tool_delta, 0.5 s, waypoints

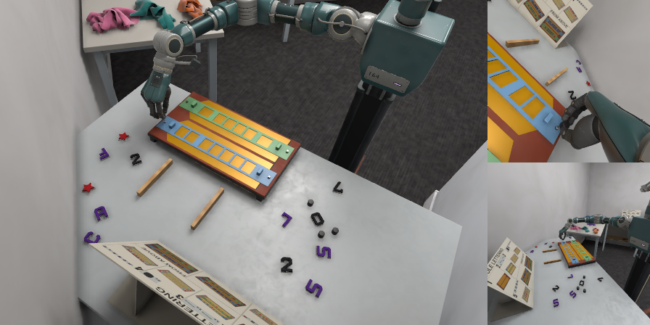R -217 836 831, -1 100 0, -37 0 -93, 9, tips 15 34 124, 24 59 125, 7 58 125, -10 42 56, -22 42 51. Base. Camera 886, 5 79 61, 100 -6 0

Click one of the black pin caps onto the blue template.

R501499507500500500491t501515495i499493498m499492496r500499500l501499500 B500500500
